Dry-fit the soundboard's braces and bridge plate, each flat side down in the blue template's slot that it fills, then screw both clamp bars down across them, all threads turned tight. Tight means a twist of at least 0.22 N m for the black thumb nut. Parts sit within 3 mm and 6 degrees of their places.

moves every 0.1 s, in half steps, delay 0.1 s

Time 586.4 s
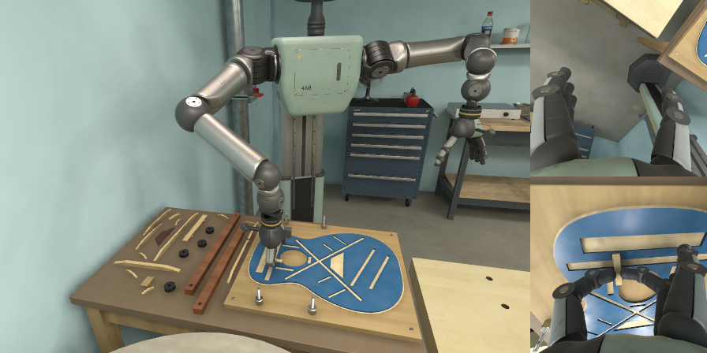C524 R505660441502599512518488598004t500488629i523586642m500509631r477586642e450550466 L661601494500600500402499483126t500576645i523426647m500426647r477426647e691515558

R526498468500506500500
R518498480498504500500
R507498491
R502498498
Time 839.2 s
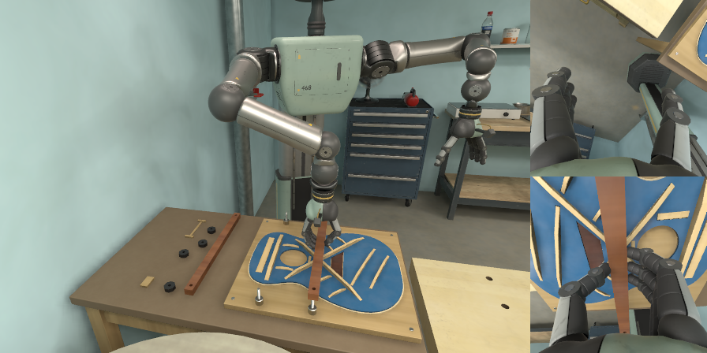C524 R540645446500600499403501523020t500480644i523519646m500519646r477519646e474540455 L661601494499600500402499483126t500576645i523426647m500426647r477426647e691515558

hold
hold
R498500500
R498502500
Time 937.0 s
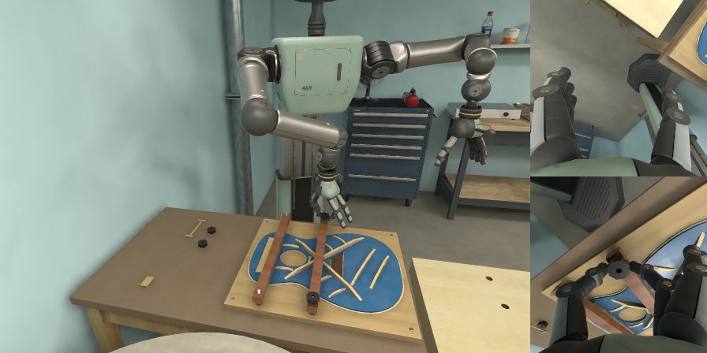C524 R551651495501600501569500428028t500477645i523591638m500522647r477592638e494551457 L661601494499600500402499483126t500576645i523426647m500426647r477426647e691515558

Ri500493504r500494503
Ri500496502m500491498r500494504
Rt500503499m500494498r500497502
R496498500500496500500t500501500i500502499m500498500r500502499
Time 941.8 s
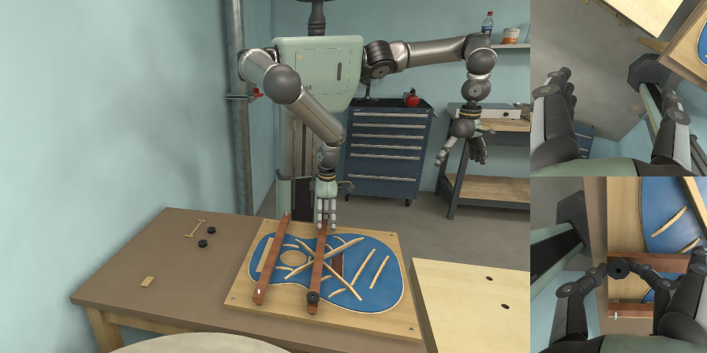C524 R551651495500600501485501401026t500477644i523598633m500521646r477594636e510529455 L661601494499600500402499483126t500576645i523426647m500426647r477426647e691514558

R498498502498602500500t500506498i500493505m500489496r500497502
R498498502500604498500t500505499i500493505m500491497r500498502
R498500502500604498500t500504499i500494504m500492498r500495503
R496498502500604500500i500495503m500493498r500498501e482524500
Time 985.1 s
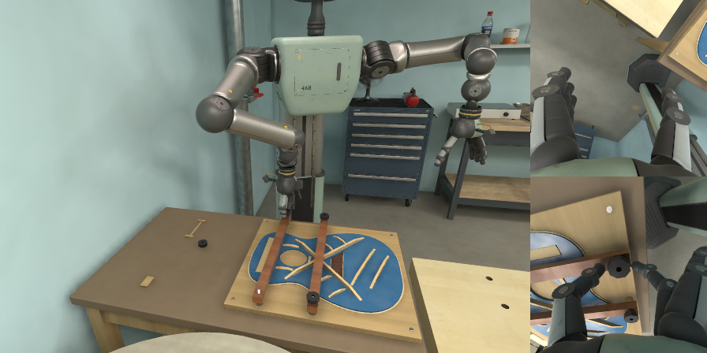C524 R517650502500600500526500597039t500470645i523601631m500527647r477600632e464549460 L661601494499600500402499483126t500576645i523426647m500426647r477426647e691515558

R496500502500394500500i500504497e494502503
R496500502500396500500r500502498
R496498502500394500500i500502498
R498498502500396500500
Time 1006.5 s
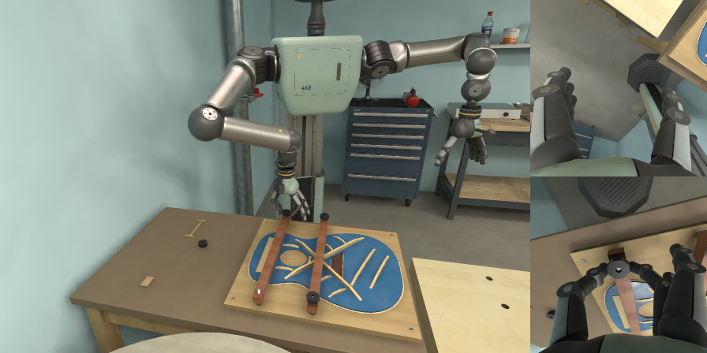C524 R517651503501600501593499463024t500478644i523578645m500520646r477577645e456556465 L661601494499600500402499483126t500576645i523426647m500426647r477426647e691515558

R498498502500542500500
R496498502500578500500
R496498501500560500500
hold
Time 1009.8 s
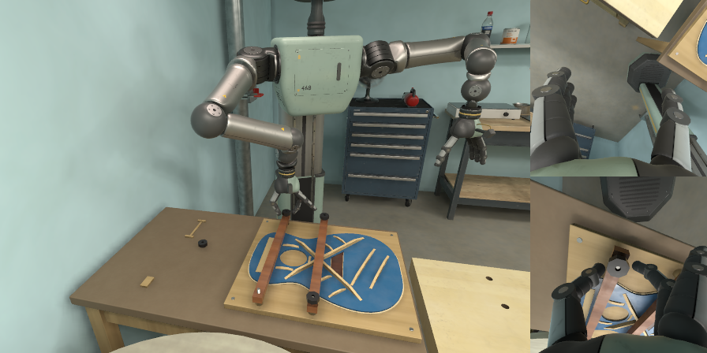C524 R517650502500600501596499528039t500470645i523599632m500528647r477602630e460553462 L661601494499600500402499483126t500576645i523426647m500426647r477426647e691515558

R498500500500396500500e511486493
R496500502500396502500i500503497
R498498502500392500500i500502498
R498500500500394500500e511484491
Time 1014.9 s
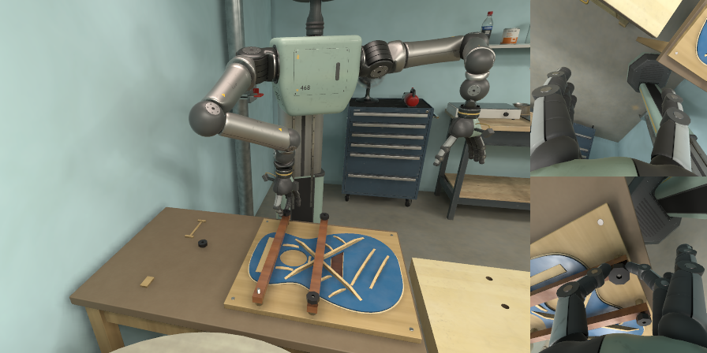C524 R515651504500600502554499584017t500481643i523586642m500516645r477578645e459552463 L660600494500600500402500483126t500576645i523426647m500426647r477426647e691514558

R515496488496544499500
R515496488496578499500
R516496486496562499500e504502499
Rt500526486m500459472e507492493
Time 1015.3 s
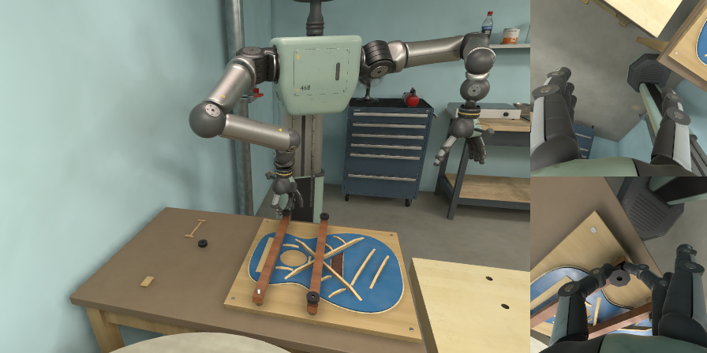C524 R515651506499600503576499565012t500484642i523586642m500514644r477578645e458554464 L660600494500600500402500483126t500576645i523426647m500426647r477426647e691514557

hold
Rt500523488m500466476
R516494470494508497500
R516494470494544499500
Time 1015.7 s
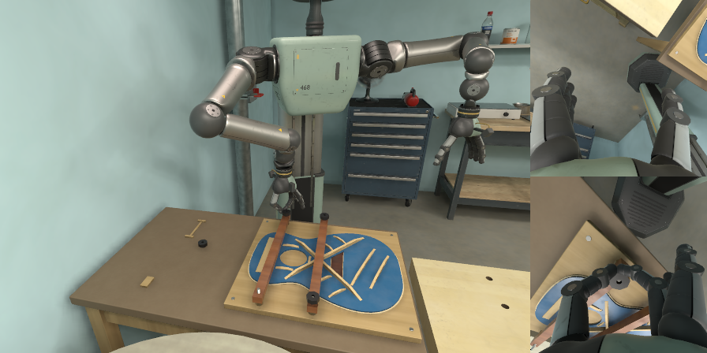C524 R514652507499600503582499557000t500489640i523586642m500504641r477578645e459554464 L660600495500600500402500483126t500576645i523426647m500426647r477426647e691514557

R519494471494574499500t500522488m500467476
R518494469494558499500t500521488m500467476
R514494466494524499500t500521488
Rt500523487
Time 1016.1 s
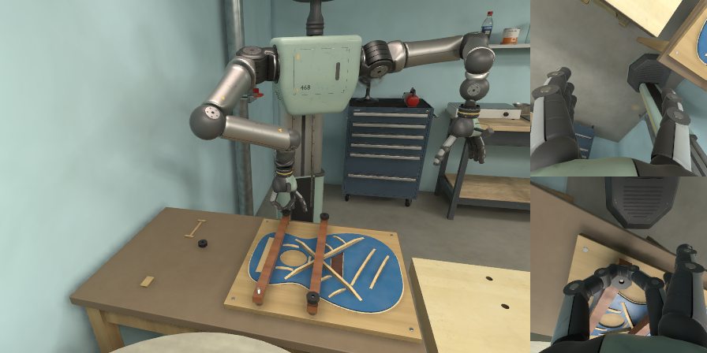C524 R515651507500600503597500524000t500491641i523586642m500499640r477578645e458556464 L660600495500600500402499483126t500576645i523426647m500426647r477426647e691514557

R514500466
R514500466494510499500m500470477
R514502466494546499500t500492503i500517487m500508506r500525484
R514502466494576499500m500506506e492500501
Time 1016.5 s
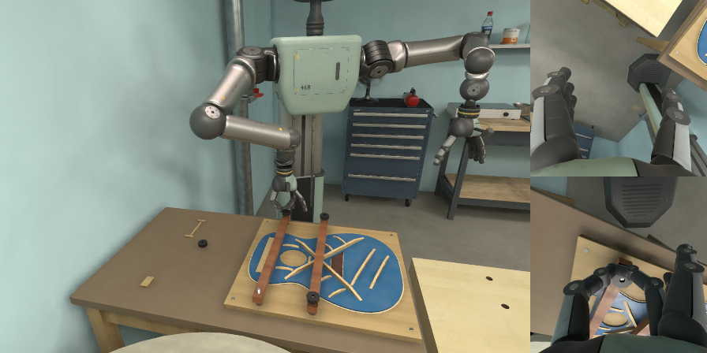C524 R515651507500600503598500518000t500490642i523586642m500499640r477578644e458556465 L660600495500600500402500483126t500576645i523426647m500426647r477426647e691514557

R512504464494560499500m500506506r500521486e496496499
Rt500507498i500505496m500500501r500507495
R505506463496506500500t500522491i500498502m500486490r500497503
Rt500533482i500494505m500473477r500494505
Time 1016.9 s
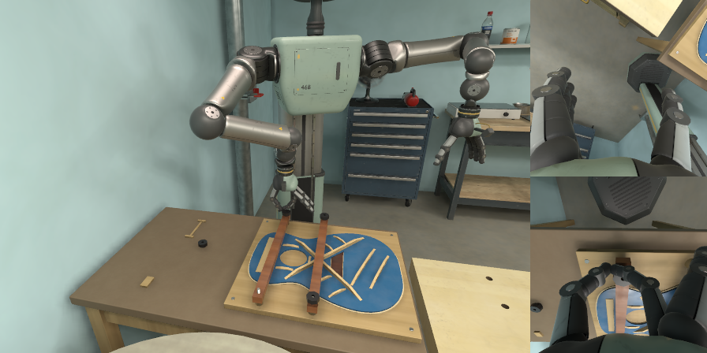C524 R516650507501600502599500485000t500481645i523602630m500494641r477602630e458556465 L661601495499600499402499483126t500576645i523426647m500426647r477426647e691514557

Rt500534481i500493506m500472475r500494505
R502504466494506499500t500534481i500493506r500494505
R502506466494510499500t500533481i500494505m500473476r500494505
Rt500527486i500493505m500480483r500493505
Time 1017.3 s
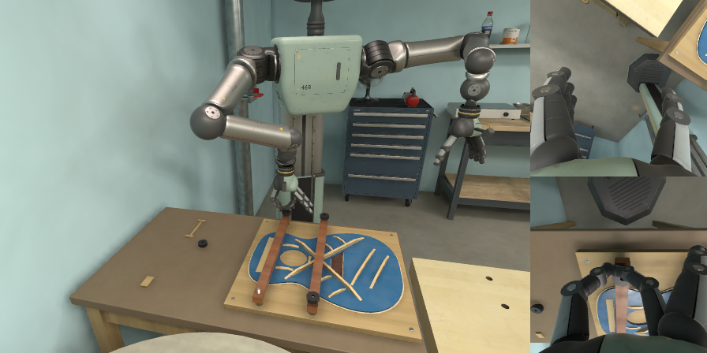C524 R517650507501600503598500483000t500483644i523595635m500493640r477596635e458556465 L661600495499600499402499483126t500576645i523426647m500426647r477426647e691514557

Rt500500501i500509492m500513507r500508493
R499502494500500500500t500501501m500514507
Rt500501500
R501502494m500513506
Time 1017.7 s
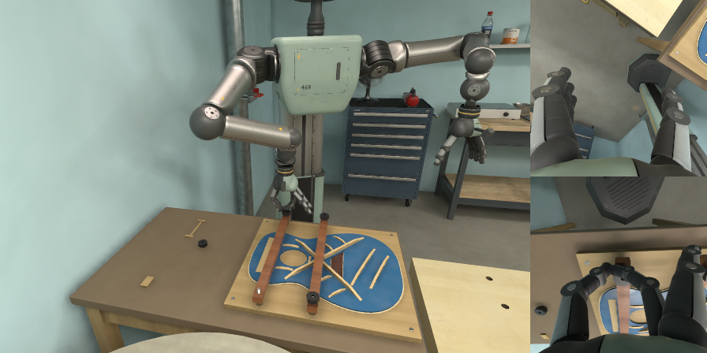C524 R516650507501600502598500480000t500482646i523595636m500494640r477598634e457557465 L661600495499600500402499483126t500576645i523426647m500426647r477426647e691514557

Rt500504499
Rt500503499
R501500492t500501499i500502498m500523506
R501494494496500500500t500497500m500531507e515490490
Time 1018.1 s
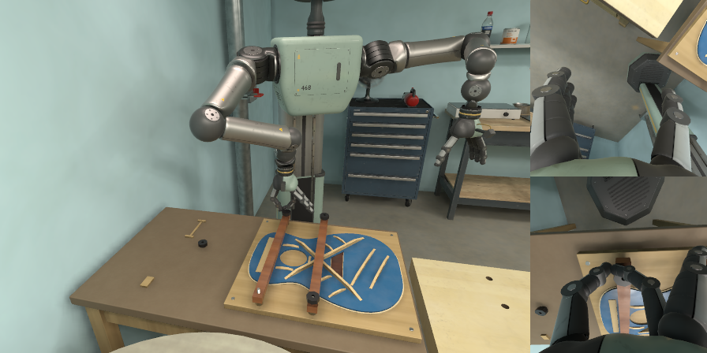C524 R516650508501600503598500480000t500482646i523598633m500495641r477602629e458557465 L661601494499600500402499483126t500576645i523426647m500426647r477426647e691514557

R503486494492498499500t500493500m500538507e528482482
R505482491492494499500t500490500i500506495m500542506e528478480
R506478487496490499500t500489500m500544504e518474486
R503482490500480500500m500527500e509474489
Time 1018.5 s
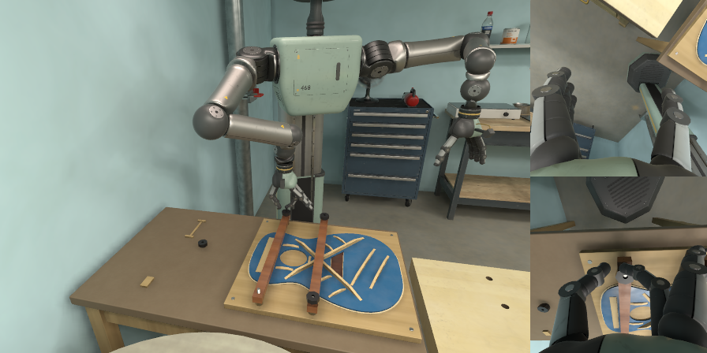C524 R516648508501600500598499481023t500477646i523597634m500518646r477602629e462554462 L660601494500600500402500483126t500576645i523426647m500426647r477426647e691514557

R499488492500474500500m500500499
R497492490500470500500i500501499m500488500
R497494488500468500500m500486500
R500498486500470500500m500491500
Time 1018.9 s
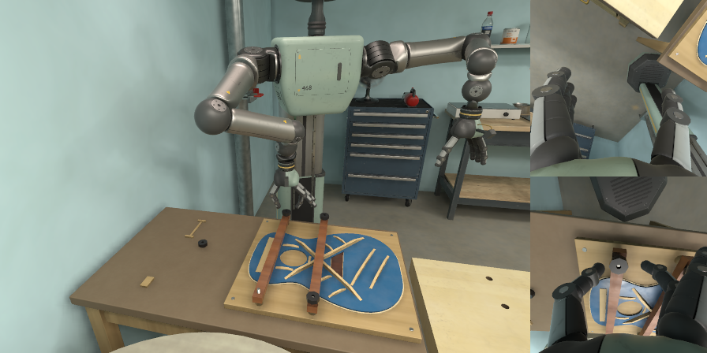C524 R517645505501600500600499499050t500470645i523603629m500538646r477602629e462550461 L661601494499600500402499482126t500576645i523426647m500426647r477426647e691515558

R502502486500472500500t500500499m500495500
R501502490500478500500t500501499m500497500
R497502494500484500500
Rt500501500
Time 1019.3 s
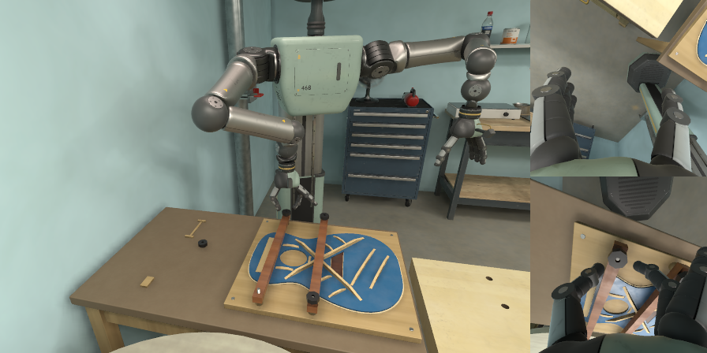C524 R517645502501600500598499519042t500470645i523603629m500529646r477602629e461548461 L661601494499600500402499483126t500576645i523426647m500426647r477426647e691515558

hold
R498498502
R498498502500498500500
hold
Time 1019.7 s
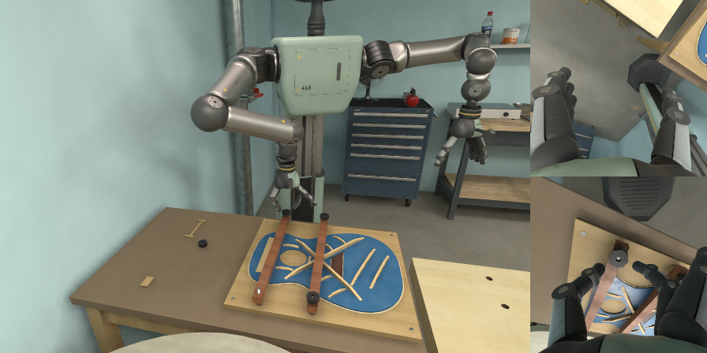C524 R517645501501600500597499523040t500470645i523603629m500528646r477602629e461548461 L661601494499600500402499483126t500576645i523426647m500426647r477426647e691515558

hold
R497508506500502500500
R497516510
R497522508
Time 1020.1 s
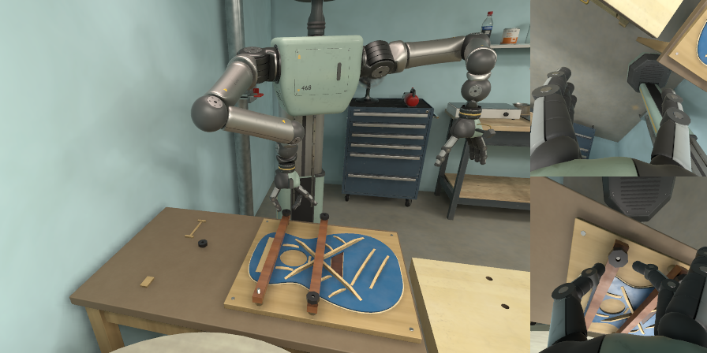C524 R517646502501600500597499523040t500470645i523603629m500528646r477602629e461549461 L661601494499600500402499483126t500576645i523426647m500426647r477426647e691515558

R497522504
R496518502
R498512502
R498506502
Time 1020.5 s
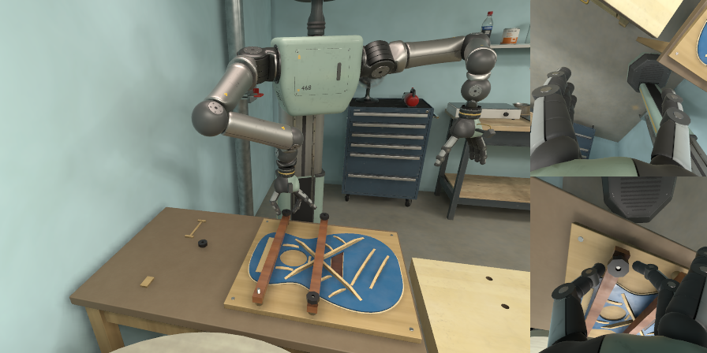C524 R517650503501600500597499523040t500470645i523603629m500528646r477602629e460552462 L661601494499600500402499483126t500576645i523426647m500426647r477426647e691515558

R498502502
hold
hold
Rt500502500m500499500
R498498502500500498500t500505500m500495500
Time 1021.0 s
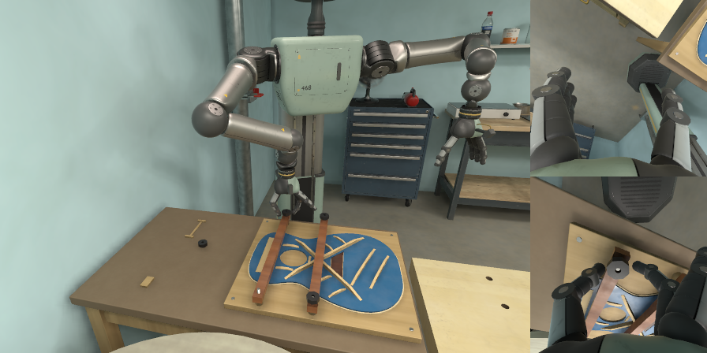C524 R517651503501600500597499523040t500470645i523603629m500528646r477602629e460553462 L661601494499600500402499483126t500576645i523426647m500426647r477426647e691515558

R498498500500502498500
Rt500505500m500495500
R496500502500506500500t500505500m500495500
R498500502500510500500t500505500m500495500
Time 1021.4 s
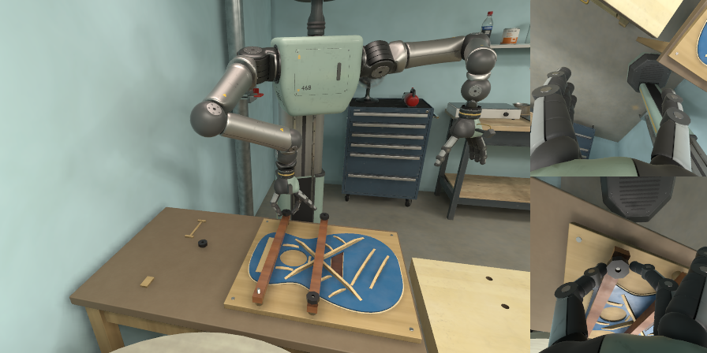C524 R517651502501600500598498521030t500475645i523603629m500523646r477602629e459553463 L661601494499600500402499483126t500576645i523426647m500426647r477426647e691515558

R498500502500512500500t500499500m500499500
R498500502500516500500t500512496i500498502m500482494r500498502
R498500502500518500500t500524489i500495504m500465482r500494505
R498500502500518500500t500534482i500494505m500454470
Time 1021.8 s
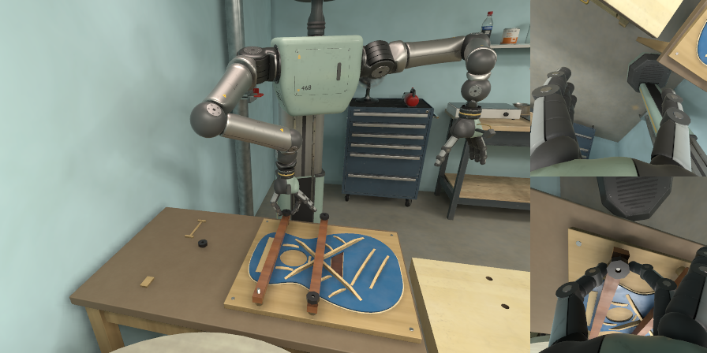C524 R517651503501600500599499511027t500476645i523602630m500521646r477602630e459553463 L661601494499600500402499483126t500576645i523426647m500426647r477426647e691515558

Rt500533483i500494505m500455471r500494505
Rt500533483i500494505m500454471r500494505
Ri500494505r500493505
Ri500493505r500493505
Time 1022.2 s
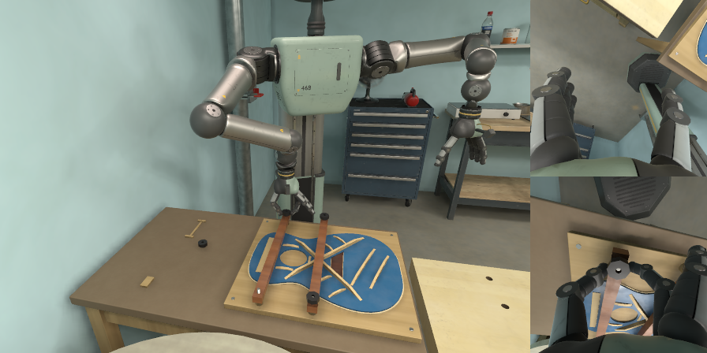C524 R517651503501600500600499506025t500478644i523594636m500520646r477594637e459554463 L661601494499600500402499483126t500576645i523426647m500426647r477426647e691515558

hold
Rr500494504
Rt500517494i500501500m500474489r500498501
Rt500501500i500503498m500499500r500502499
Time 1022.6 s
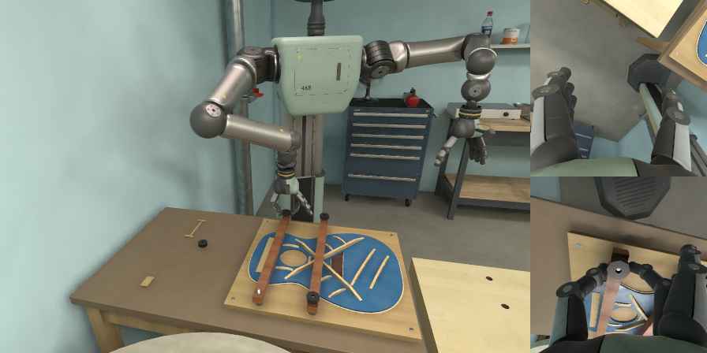C524 R517651503501600500600499506025t500478644i523589640m500520646r477588641e459554463 L661601494499600500402499483126t500576645i523426647m500426647r477426647e691515558

Rt500499500m500501500
hold
Rt500500499
Rt500500499m500500499r500501499
Rt500496500m500504500r500502499
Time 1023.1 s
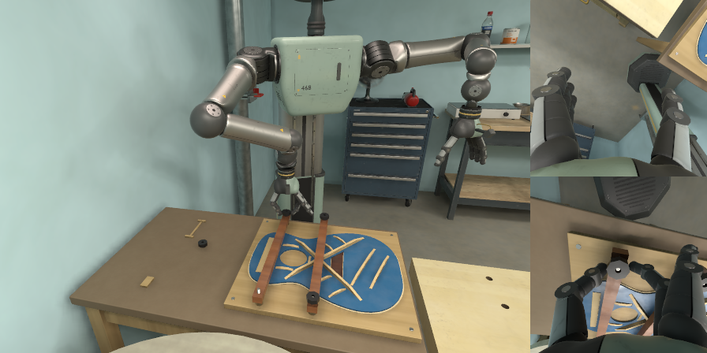C524 R517651503501600500600499505030t500475644i523590639m500523646r477591639e459553463 L661601494499600500402499483126t500576645i523426647m500426647r477426647e691515558

Rt500495500i500505496m500506500r500507495
Rt500494500i500504497r500509493
Rt500497500i500510492r500505496
Ri500510492m500501500r500506495
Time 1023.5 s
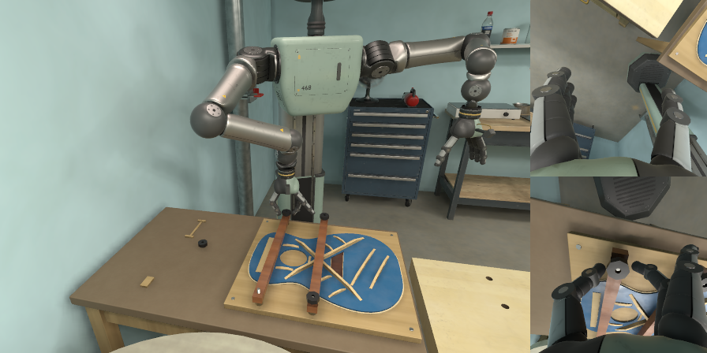C524 R517651503501600500600499505039t500470644i523591639m500528646r477597634e459554463 L661601494499600500402499483126t500576645i523426647m500426647r477426647e691515558

Rr500505496
Ri500507494r500505496
Ri500506494
Ri500504496
R498492500i500504496e501490496
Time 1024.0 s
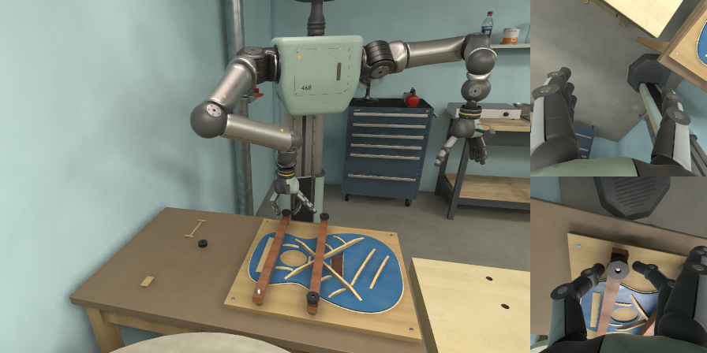C524 R517651503501600500600499505040t500470644i523599632m500528646r477602630e459554463 L661601494499600500402499483126t500576645i523426647m500426647r477426647e691515558

R496482499e501482494
R486474488500498500500i500504496e481472496
R470468472500492500500e452462506
R445472463500482500500e420452522
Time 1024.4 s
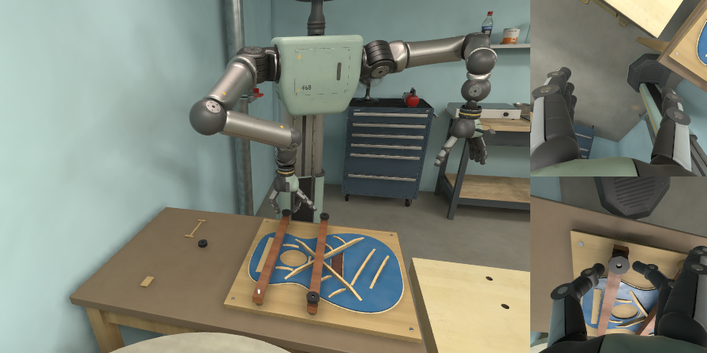C524 R516648501501600500600499505040t500470644i523599633m500528646r477602629e458550462 L661601494499600500402499483126t500576645i523426647m500426647r477426647e691514558

R418484458500474500500
R401494466500468498500
R395496479500466498500i500504496
R391498485500466500500
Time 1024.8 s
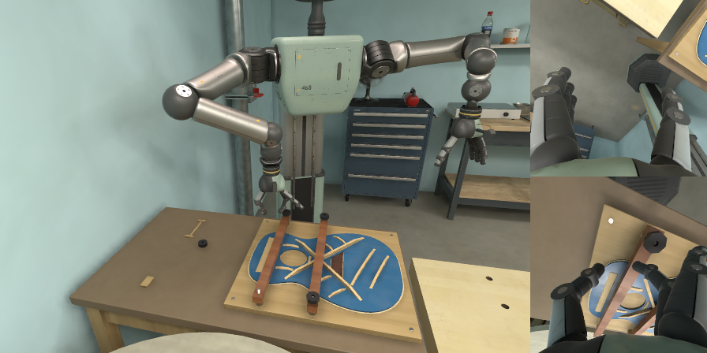C524 R501644493501600500597498523040t500470644i523598633m500528646r477602629e436541472 L661601494499600500402499483126t500576645i523426647m500426647r477426647e691515558

R393500485500464500500
R395504479500462500500
R398510473500464500500i500504496
R401522468498464500500
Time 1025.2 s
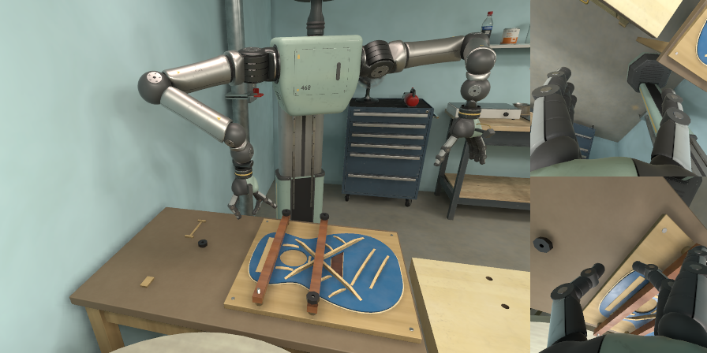C524 R478645488502600501588498547040t500470644i523598633m500528646r477602629e414533496 L660601494499600500402499483126t500576645i523426647m500426647r477426647e691515558

R405534468498464502500
R410540471500466502500
R418538472500468500500i500504496
R429534477498472500500
